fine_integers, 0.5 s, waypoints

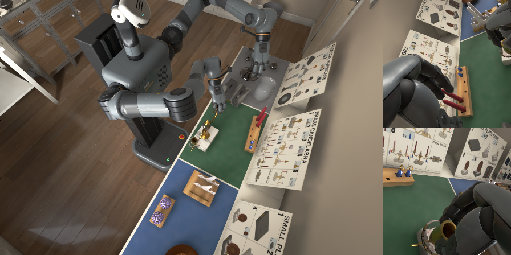R 414 107 189, 1 -3 -100, 68 -73 3, 21, tips 16 28 123, 25 66 125, 6 65 125, -14 42 57. L 499 298 323, 3 5 -100, -50 86 3, 39, tips 17 -19 124, 26 -74 125, 6 -75 125, -13 -40 66. Base. Camera 539 -428 996, -21 40 -89, 88 47 0
41393,10699,18918,28975,11348,45,2131,1600,2757,12347,2521,6560,12456,560,6516,12458,-1351,4242,5701,49949,29753,32263,-8047,29947,608,3889,1710,-1897,12381,2601,-7420,12506,560,-7451,12490,-1309,-4002,6629,0,0,0

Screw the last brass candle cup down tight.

41404,10745,19040,28978,11207,-17,672,1830,3761,12097,2472,6028,12319,560,5936,12266,-1329,4165,5752,49994,29730,32276,-8048,29946,596,3934,1700,-1907,12381,2634,-7422,12505,560,-7445,12494,-1329,-4000,6639,-3,1,2
